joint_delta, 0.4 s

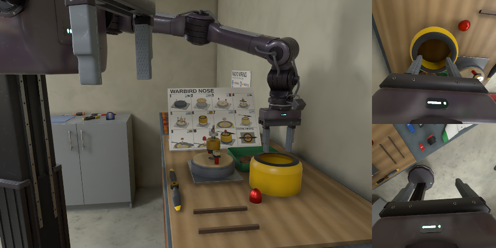R joints -21 134 25 119 -64 33 146, 421 -293 369, 0 0 -100, 0 -100 0, 110. L joints 83 18 -107 41 -72 10 50, 630 221 134, 0 0 -100, -91 -41 0, 60. Torso joints 902. Base. Camera 592 -578 374, -29 93 -21, 95 30 -1

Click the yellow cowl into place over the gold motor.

L489494497488511500494500 B500500500
